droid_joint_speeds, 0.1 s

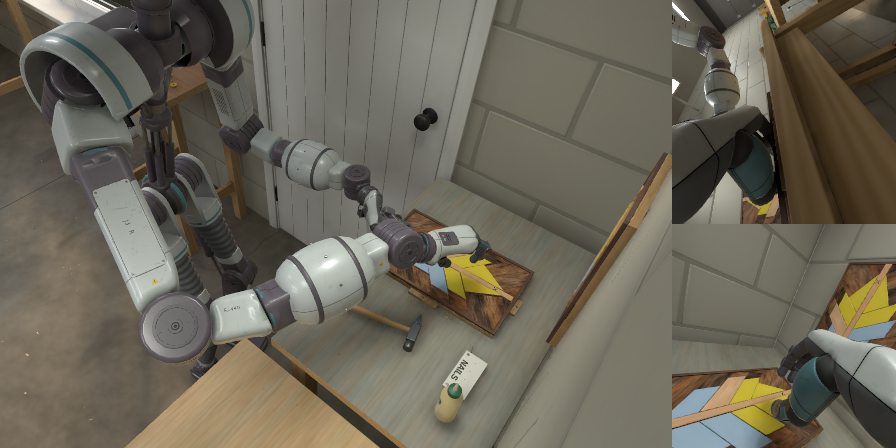R joints 66 34 -70 96 44 -34 34, 755 63 998, 19 38 -91, 77 52 37, 41, tips 21 27 153, 34 89 155, 9 88 154. L joints -2 16 -4 107 105 -31 -167, 612 161 896, 100 -5 -7, 4 98 -19, 0, tips 23 -50 132, 28 -64 135, 9 -55 81. Torso joints 556. Base. Camera 787 -750 1897, -27 63 -73, 90 43 3

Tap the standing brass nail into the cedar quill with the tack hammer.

[-0.13, 0.04, 0.14, 0.23, -0.55, -0.76, 0.57, 0.66, 0.000, 0.000, 0.000, 0.000, 0.000, 0.000, 0.000, 0.000, 0.000, 0.00, 0.00, 0.00, 0.00, 0.00, 0.00, 0.00, 1.00, 0.000, 0.000, 0.000, 0.000, 0.000, 0.000, 0.000, 0.000, 0.000, 0.000, 0.000, 0.000, 0.00]
